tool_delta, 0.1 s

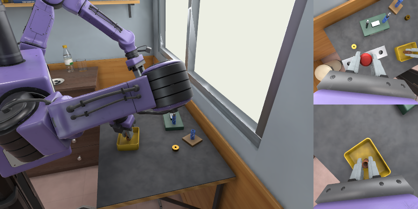R -136 517 650, 12 94 32, 94 0 -34, 18. L -77 372 904, 34 93 -15, -41 0 -91, 33. Base. Camera 558, -1 50 87, 100 2 0

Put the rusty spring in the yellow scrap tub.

R499500504500500500494 L500500499500500500489 B500500500
